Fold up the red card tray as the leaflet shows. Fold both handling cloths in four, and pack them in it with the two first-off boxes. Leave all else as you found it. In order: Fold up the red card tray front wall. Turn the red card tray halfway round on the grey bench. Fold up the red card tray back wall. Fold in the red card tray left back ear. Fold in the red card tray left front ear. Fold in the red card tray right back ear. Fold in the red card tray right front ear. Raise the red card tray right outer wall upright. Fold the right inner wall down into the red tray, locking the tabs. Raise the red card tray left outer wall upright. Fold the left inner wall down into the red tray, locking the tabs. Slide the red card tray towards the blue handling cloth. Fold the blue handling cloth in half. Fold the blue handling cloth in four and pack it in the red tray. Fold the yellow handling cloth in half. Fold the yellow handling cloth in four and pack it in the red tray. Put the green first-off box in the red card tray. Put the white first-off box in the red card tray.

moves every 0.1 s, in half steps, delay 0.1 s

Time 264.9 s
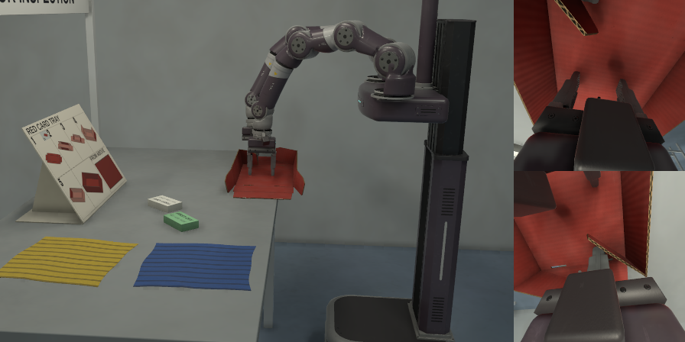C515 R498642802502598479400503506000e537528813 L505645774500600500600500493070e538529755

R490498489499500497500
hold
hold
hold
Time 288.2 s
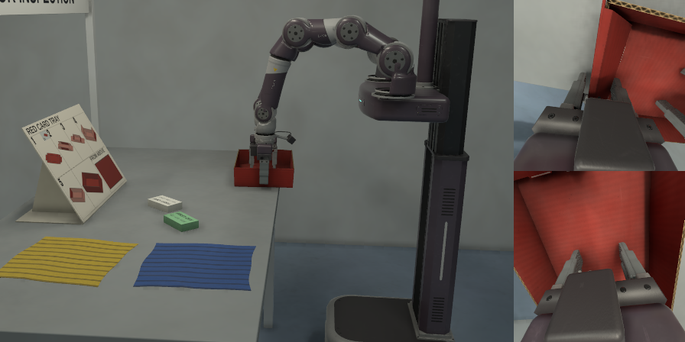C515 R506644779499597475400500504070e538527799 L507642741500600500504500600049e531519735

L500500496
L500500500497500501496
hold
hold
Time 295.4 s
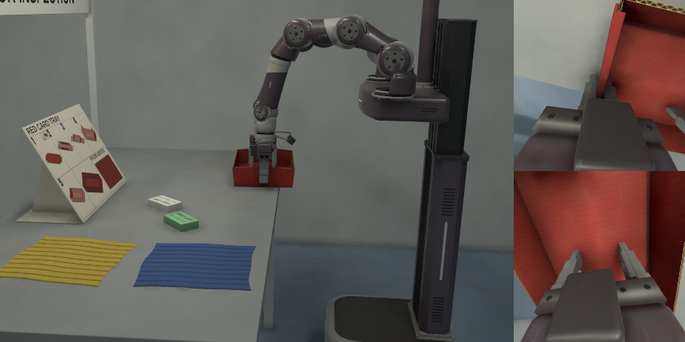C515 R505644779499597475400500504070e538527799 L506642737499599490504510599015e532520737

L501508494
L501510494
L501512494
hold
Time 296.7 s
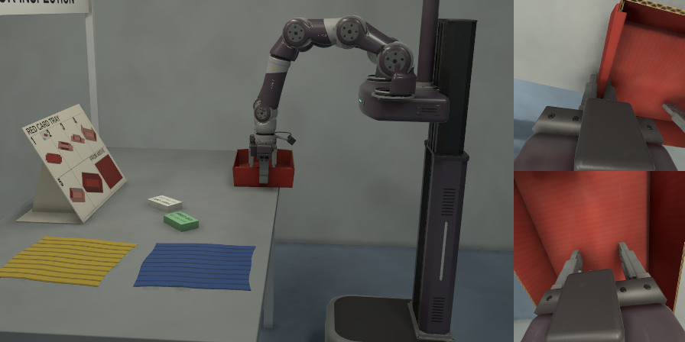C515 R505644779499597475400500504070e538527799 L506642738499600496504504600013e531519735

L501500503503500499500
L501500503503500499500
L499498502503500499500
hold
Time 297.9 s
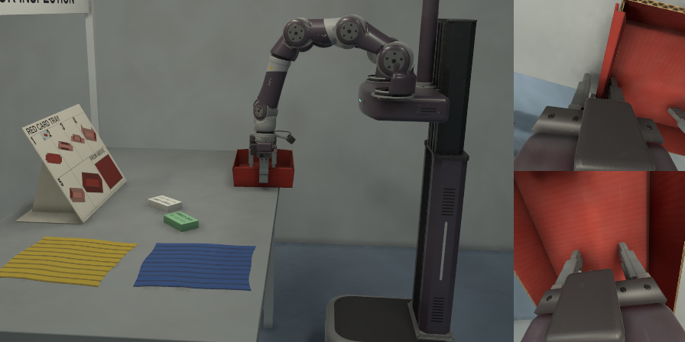C515 R505644779499597474400500504070e538527799 L506641736499599485504515599033e532519738

hold
hold
hold
hold
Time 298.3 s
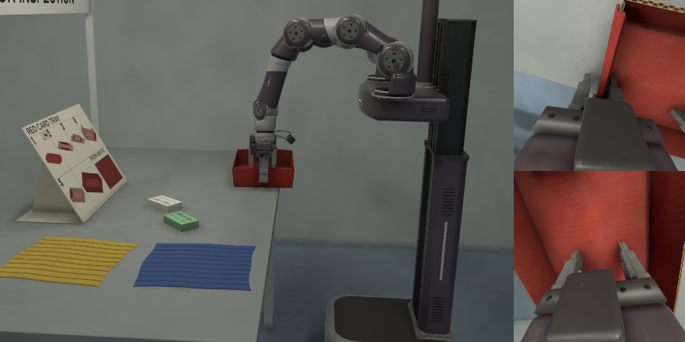C515 R505644779499597474400500504070e538527799 L506641735499599483504517599033e532520738

L501502492
L501506492
L501510492
L501514492
L501516492
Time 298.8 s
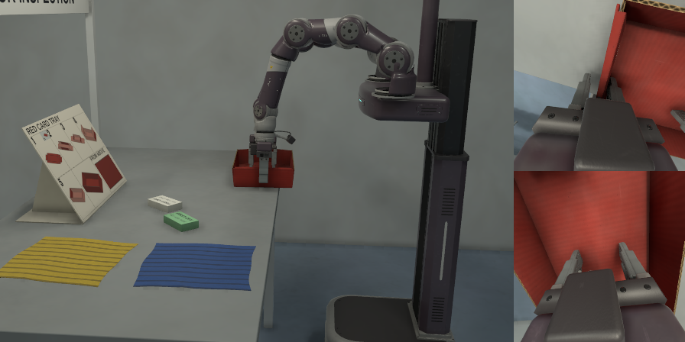C515 R505644779499597474400500504070e538527799 L506641736499599484504516599033e532520738

L504516491
hold
hold
hold
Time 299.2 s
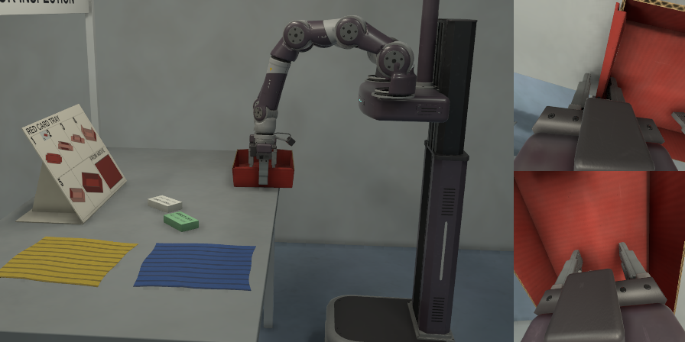C515 R505644779499597474400500504070e538527799 L506642736498599484504516599033e532521738

L502502495497502507500
L504498500497502516500
L507496503499504522500e527492508
L511494505503506528500
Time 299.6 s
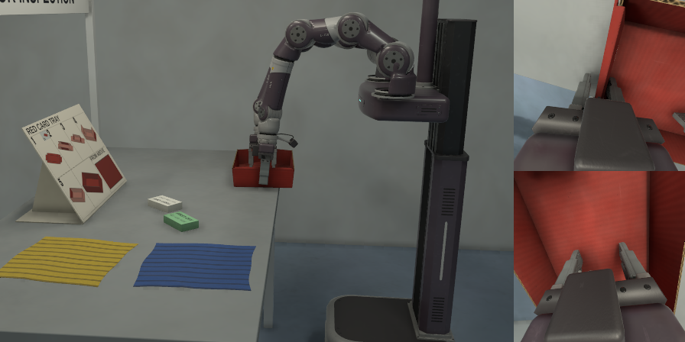C515 R505644779499597474400500504070e538527799 L506642736490598483503517598032e534521738

L513496506504506530500
L514496504503504532500
L516500499503504532500
L516502499502504529500e579530481
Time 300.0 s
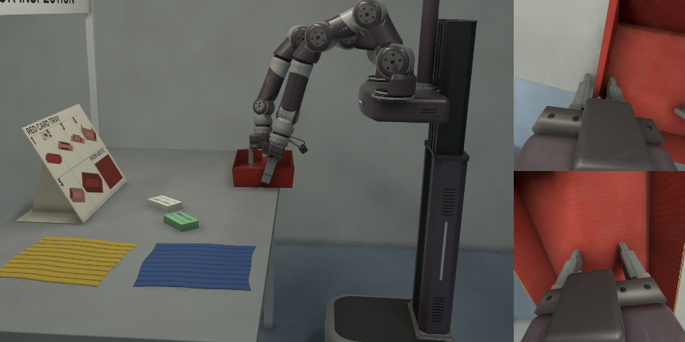C515 R505644779499597475400500504070e538527799 L508641737467594487503515599032e549522736

L512504499501504518500e539518491
Re498514499 Le515508496
hold
L503500499
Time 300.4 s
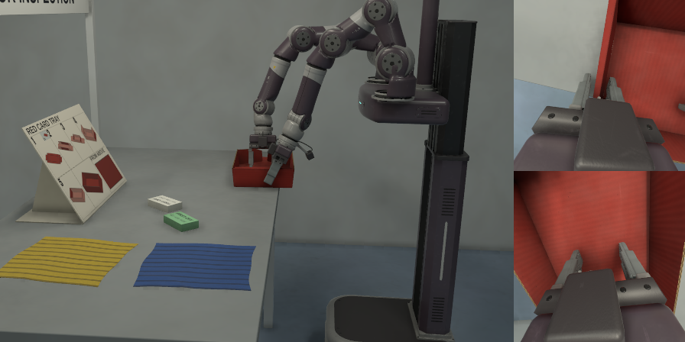C515 R505644779499597475400500504070e538527799 L509641737457589488504515599032e560526733

hold
L502500501500500500468
hold
hold
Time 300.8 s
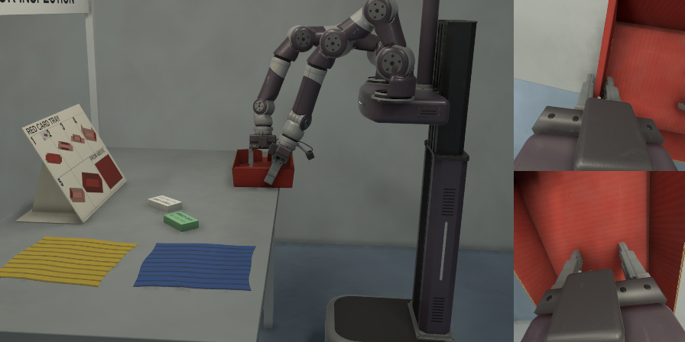C515 R505644779499597475400500504070e538527799 L510641737457589489504514599017e561526733

hold
hold
L501500498
hold
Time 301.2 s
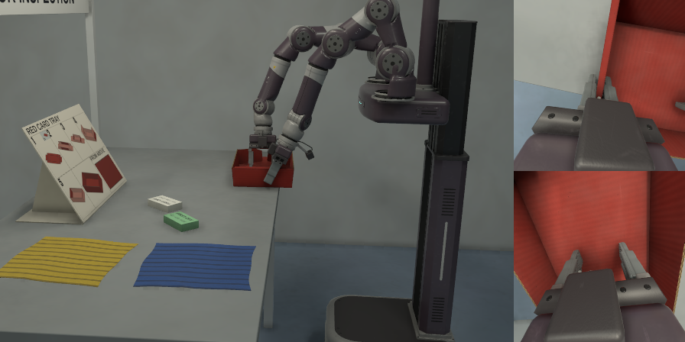C515 R505644779498597475400499504070e538527799 L509641737457590492505511599015e562527732

hold
hold
R508496497498498499460
R505472494498498499460
R492450483496500500460
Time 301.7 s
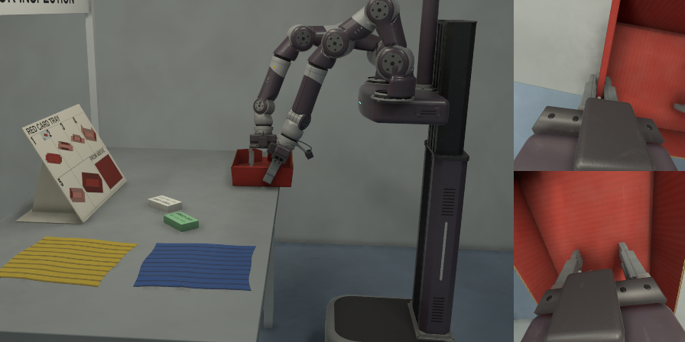C515 R506643779499597475400500504055e538526799 L508641737456590493505510599015e562526731

R485440471496500500460
R480440458496500500500
R476440447496500500500
R474446442496500500500
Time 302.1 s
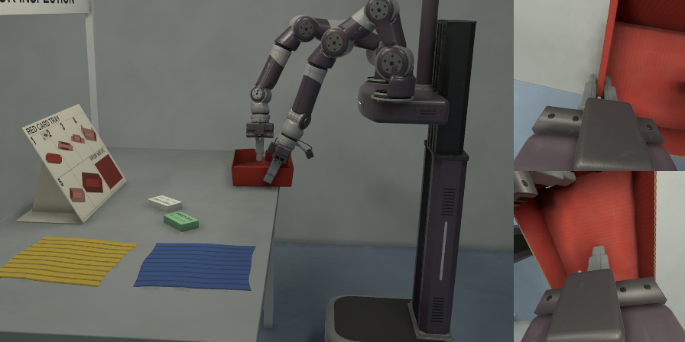C515 R502631772499596472400500504000e540518796 L509641737457590492503511599015e562526732

R473454435496500500500
R473474428496500500500
R476490423
R479500425 L504504495
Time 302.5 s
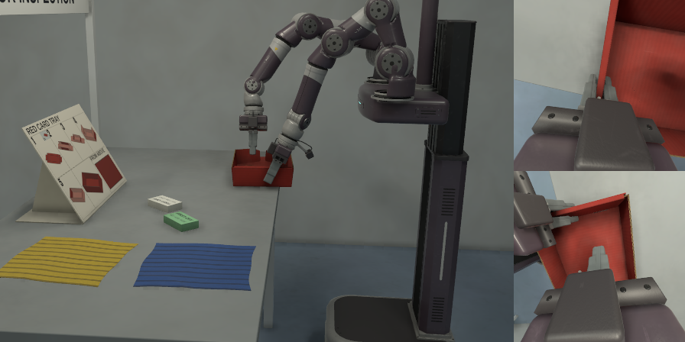C515 R496623757499595470400500504000e541516790 L509641737457590492503511599015e562526732

R482502428
R483504435
R485502447
R492502470
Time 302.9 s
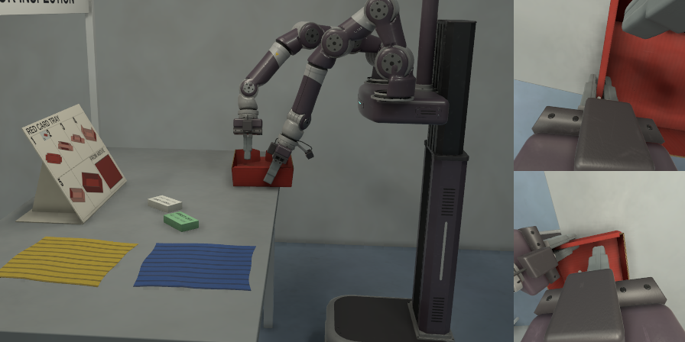C515 R492624742499595470400500504000e542523781 L509641737457590492503510599015e562526732

hold
hold
hold
hold
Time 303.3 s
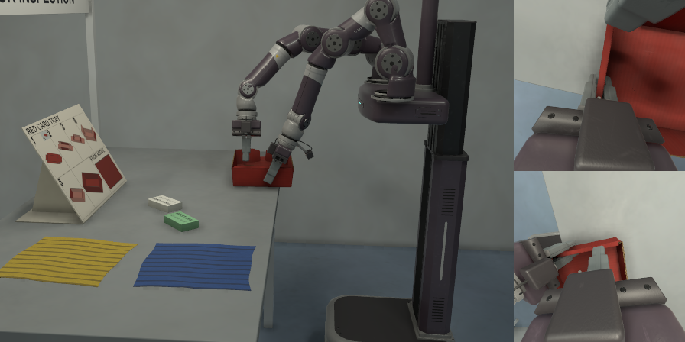C515 R491624740499595469400500504000e542526779 L509641737457590492503510599015e562526732

hold
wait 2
R502512501
R503524499
R503528499
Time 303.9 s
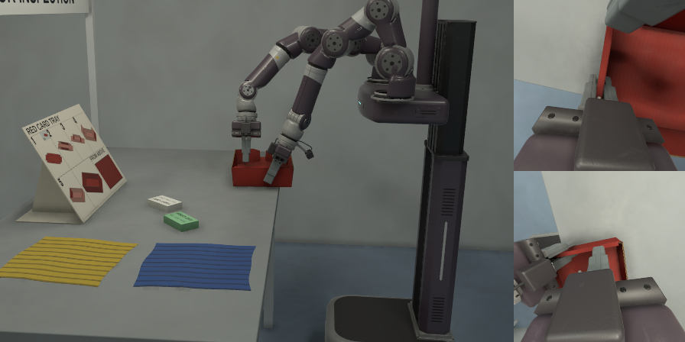C515 R491626740499595469400500504000e542527779 L509641737457590492503510599015e562526732

R501522498
R502516501
R502516501
R504520502
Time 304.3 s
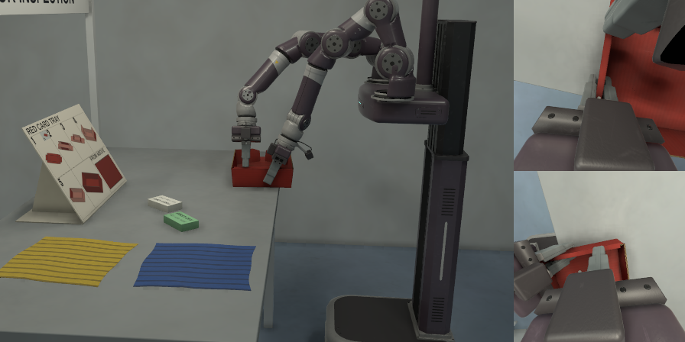C515 R491629739499595469400500504000e541530779 L509641737457590492503510599015e562527732

R504522502
hold
hold
R502524501 L505500498489500499505
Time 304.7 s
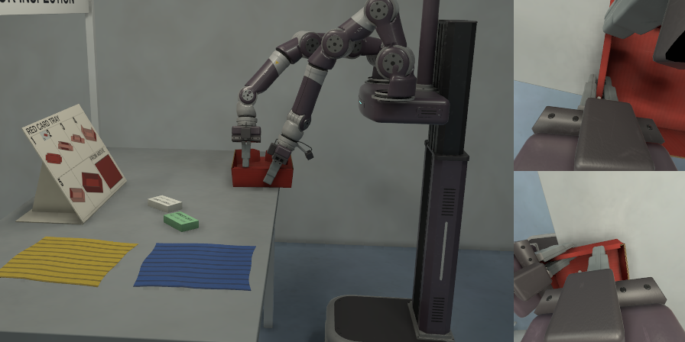C515 R491629739499595468400500504000e541531779 L509641737457590492503510599015e561527732

hold
R502526501
L505500498492502499505
R502526501
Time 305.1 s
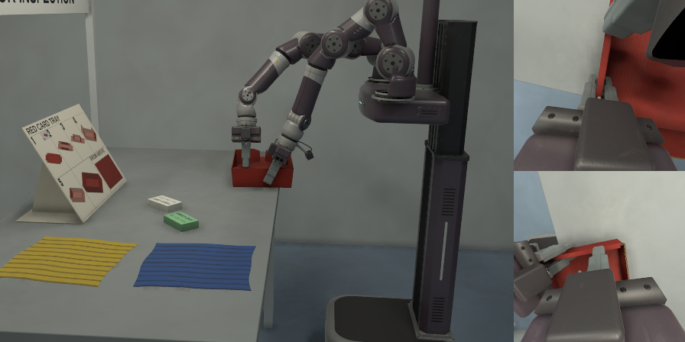C515 R491629739499595468400500504000e541531779 L509641737457590491504512599016e561527732

R502528501 L505500498494500499500
hold
hold
hold
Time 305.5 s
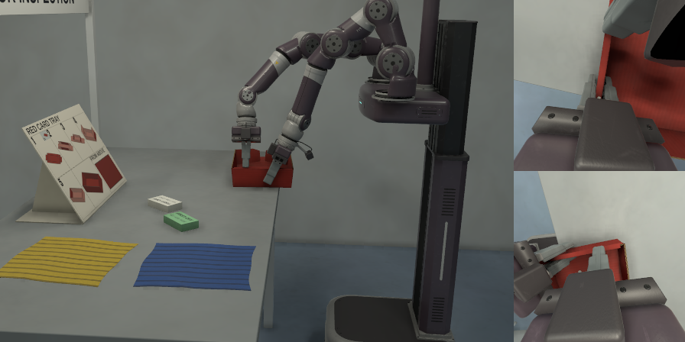C515 R491629739499595468400500504000e541532779 L509641737457590490504512599016e561527732

hold
hold
hold
hold
R502528501
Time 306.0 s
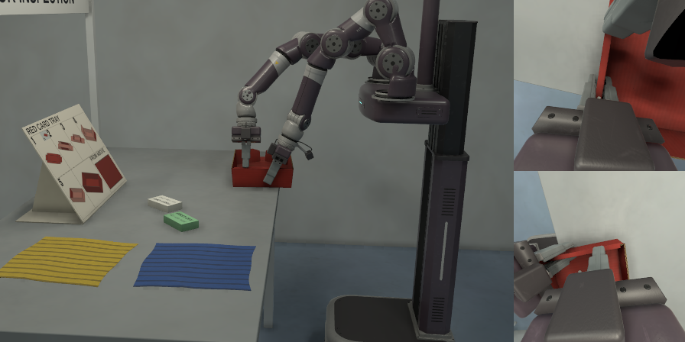C515 R491629739499595468400500504000e541532779 L509641737457590490504512599016e561527732

R502530501
hold
R502532501
hold
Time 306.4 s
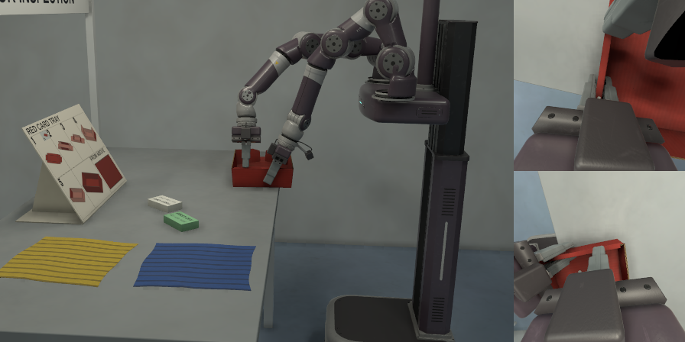C515 R491629739499595468400500504000e541532779 L509641737457590490504512599016e561527732

hold
hold
L505500498494500499510
hold
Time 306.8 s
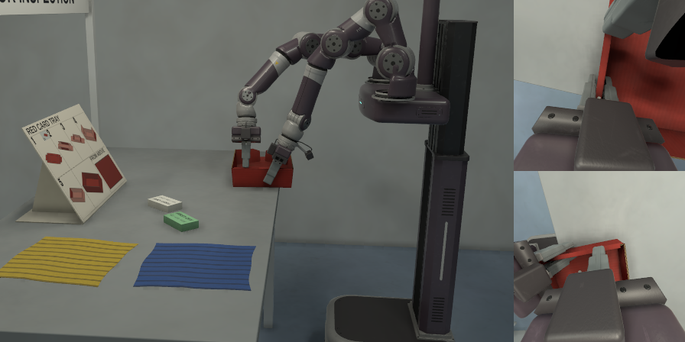C515 R491629739499595468400500504000e541532779 L509641737457590490504512599017e561527732

hold
hold
hold
hold
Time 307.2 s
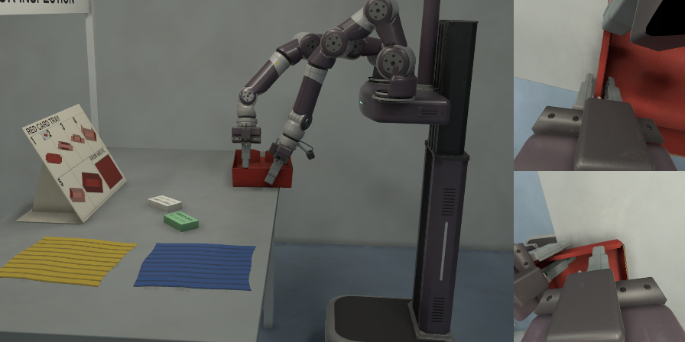C515 R491629739499595468400500504000e541532779 L510641737457589488504515599026e561526733

hold
hold
L496502500
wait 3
R502520501
R504510502
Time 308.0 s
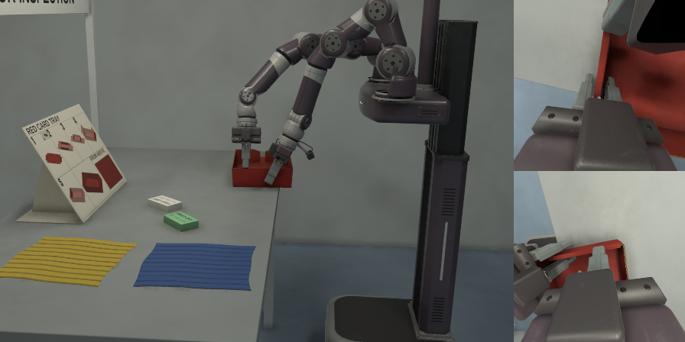C515 R491629739499595468400500504000e541532779 L510641737457589488504515599026e560527734

R504494502
R503478503
R505456513
R511446520
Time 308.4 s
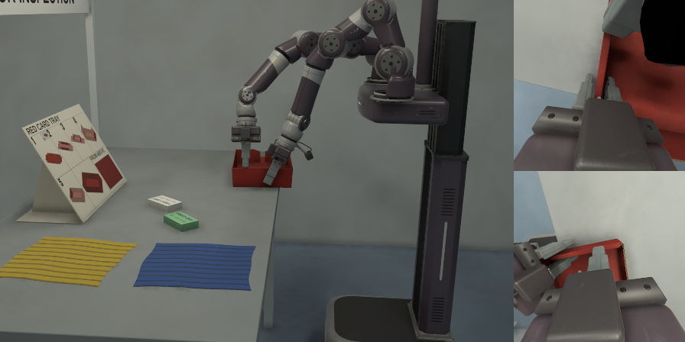C515 R491628739499595469400500504000e541529779 L509642737457590488504515599026e560527734

R510462518
hold
L500500500
hold
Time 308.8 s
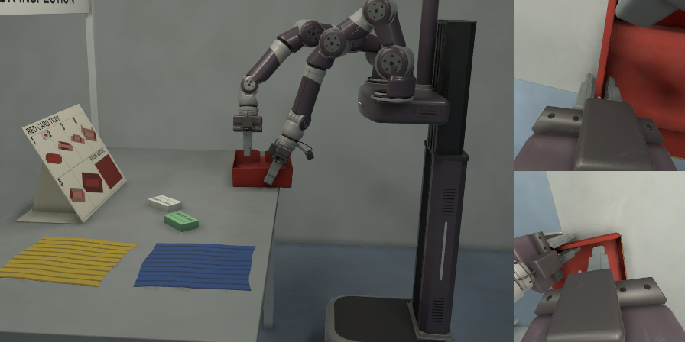C515 R492621742499595469400500504000e542522781 L509642737457589488504515599026e560526734

hold
hold
R504498500
hold
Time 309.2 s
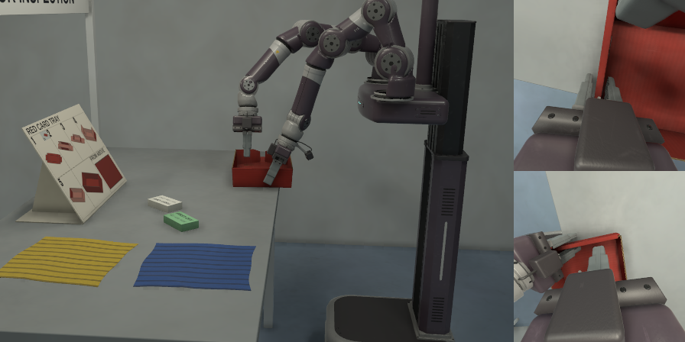C515 R492621742499595469400500504000e542522781 L509642737457590488504515599026e560526733

R503498499
hold
hold
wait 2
R500500504497500501500
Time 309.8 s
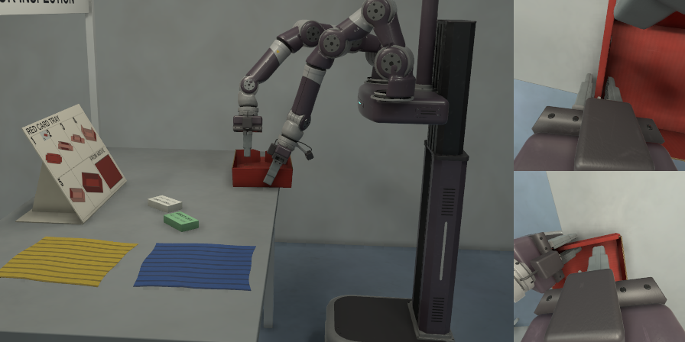C515 R492621742499595469400500504000e542521781 L509642737457590488504515599026e560526733

R495500511495500502500
R491498520494500504500
R484498530490500507500
R477496540487502509500
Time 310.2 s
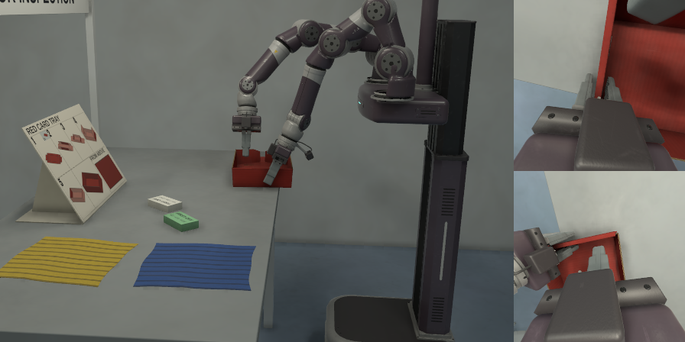C515 R490621745497594466400498504000e542521783 L509642737457590488504515599026e560526733

R470496550486502511500
R466498561488504517500
R463498577489508519500
R459496595492510523500
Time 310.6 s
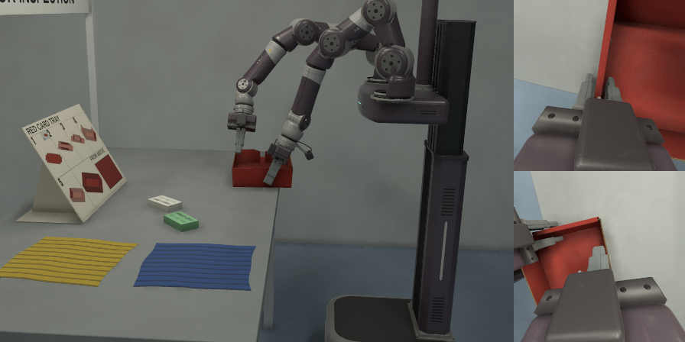C515 R483621756487589457401489507000e539521791 L509642737457590488504515599026e560526733

R458498617496514527500
R463502635503516528500
R473506657510518526500
R487510674518522524500
